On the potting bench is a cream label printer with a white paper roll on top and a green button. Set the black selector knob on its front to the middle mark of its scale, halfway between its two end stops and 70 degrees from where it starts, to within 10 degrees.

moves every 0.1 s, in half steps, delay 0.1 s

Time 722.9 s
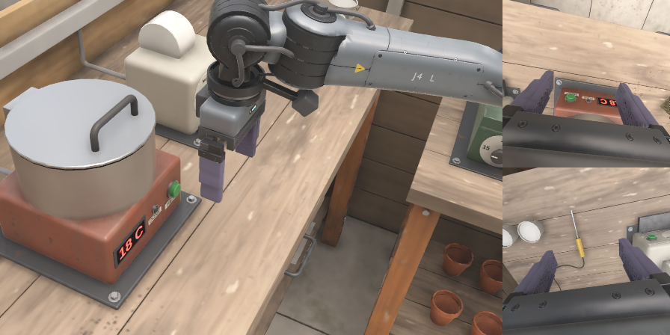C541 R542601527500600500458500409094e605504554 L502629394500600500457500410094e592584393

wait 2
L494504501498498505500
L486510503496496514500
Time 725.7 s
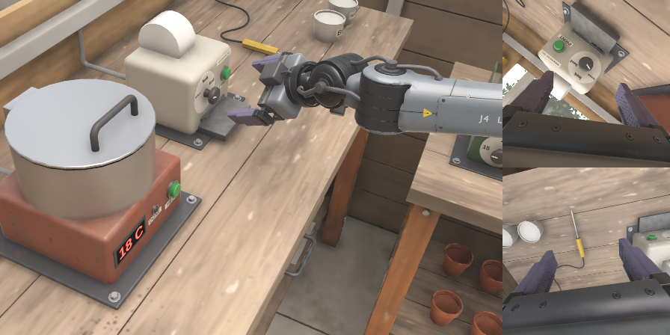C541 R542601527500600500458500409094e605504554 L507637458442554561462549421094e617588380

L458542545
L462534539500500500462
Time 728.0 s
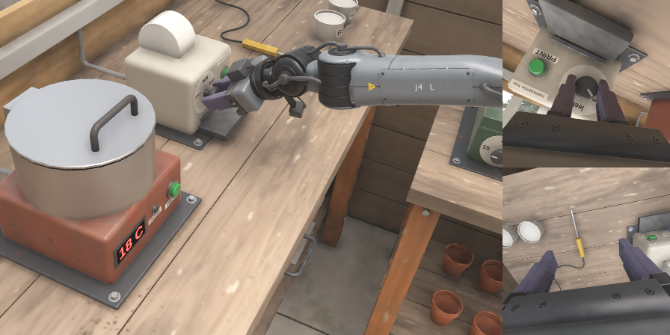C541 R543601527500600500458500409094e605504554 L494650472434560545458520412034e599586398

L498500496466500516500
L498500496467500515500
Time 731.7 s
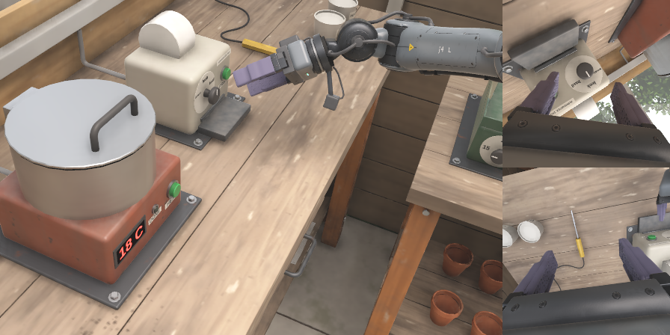C541 R543601527500600500458500409094e605504554 L512640471412547497467435432080e605585409

L516490500
hold
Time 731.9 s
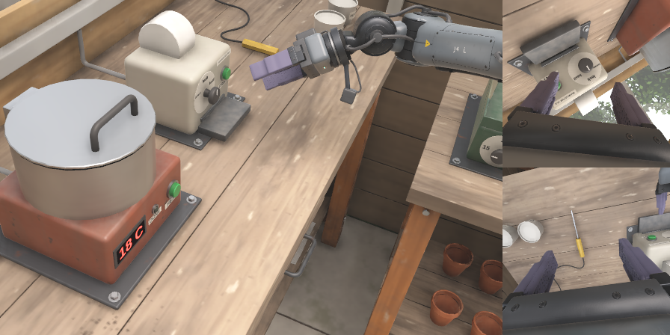C541 R543601527500600500458500409094e605504554 L516638471412547497467435432080e606586408

hold
hold
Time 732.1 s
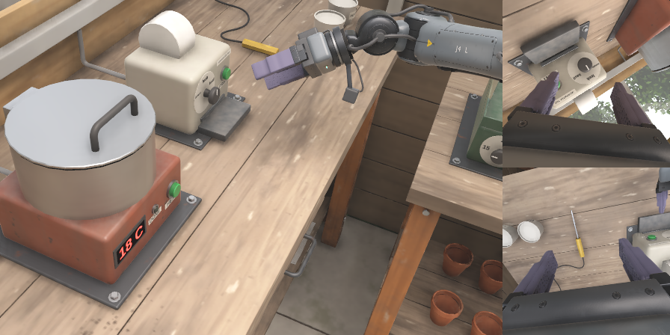C541 R542601527500600500458500409094e605504554 L516638471412547497467435432080e606586408

hold
hold
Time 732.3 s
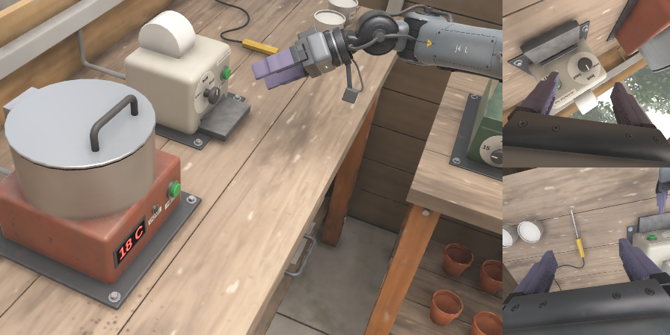C541 R543601527500600500458500409094e605504554 L516638471412547497468434432080e606586408

hold
hold
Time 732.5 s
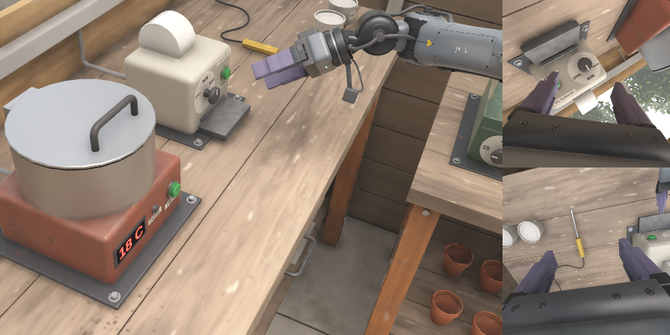C541 R543601527500600500458500409094e605504554 L516638471412547497468434432080e606586408

hold
hold
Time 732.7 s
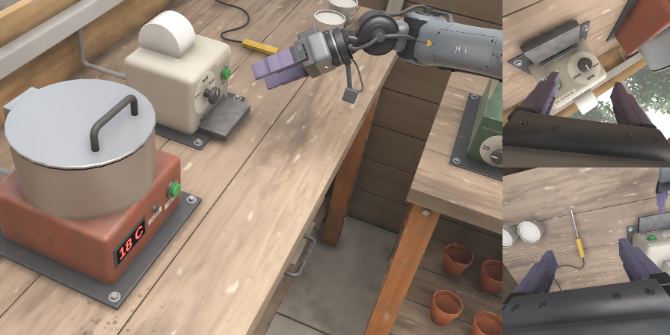C541 R543601527500600500458500409094e605504554 L516638471412547497468434432080e606586408

hold
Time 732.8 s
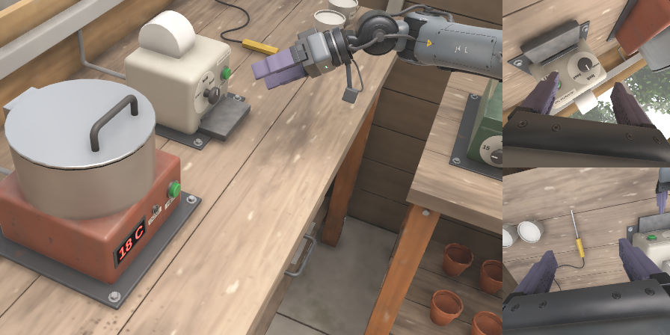C541 R543601527500600500458500409094e605504554 L516638471412547497468434432080e606586408

hold
hold
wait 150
done
